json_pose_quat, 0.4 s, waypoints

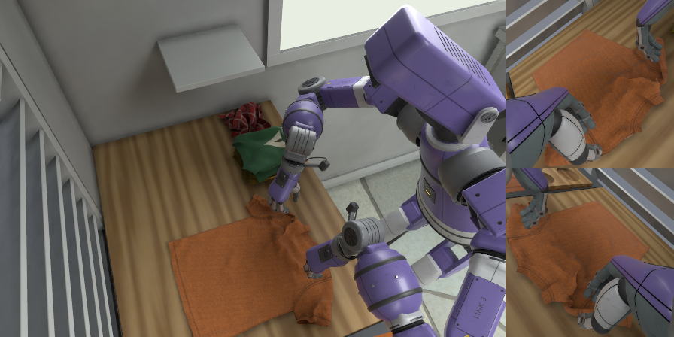R 369 -139 877, -29 -5 -96, 87 41 -28, 26, tips 15 26 124, 21 67 126, 4 67 125, -13 68 122. L 343 63 877, -31 -6 -95, -94 16 29, 26, tips 15 -26 124, 21 -67 125, 4 -68 125, -12 -68 122. Base. Camera 645 427 1823, -17 -60 -78, -96 28 0
{"right": {"position": [0.369, -0.139, 0.877], "rotation": [0.110, -0.534, -0.833, 0.097], "gripper": 0.026, "thumb": [0.015, 0.026, 0.124], "index": [0.021, 0.067, 0.126], "middle": [0.004, 0.067, 0.125], "ring": [-0.013, 0.068, 0.122]}, "left": {"position": [0.343, 0.063, 0.877], "rotation": [0.138, 0.644, -0.748, -0.078], "gripper": 0.026, "thumb": [0.015, -0.026, 0.124], "index": [0.021, -0.067, 0.125], "middle": [0.004, -0.068, 0.125], "ring": [-0.012, -0.068, 0.122]}, "base": [0.000, 0.000, 0.000]}

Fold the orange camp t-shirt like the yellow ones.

{"right": {"position": [0.359, -0.161, 0.826], "rotation": [0.088, -0.464, -0.876, 0.099], "thumb": [0.015, 0.027, 0.124], "middle": [0.004, 0.068, 0.125]}, "left": {"position": [0.314, 0.077, 0.824], "rotation": [0.118, 0.638, -0.756, -0.083], "middle": [0.004, -0.068, 0.126], "ring": [-0.012, -0.068, 0.121]}}
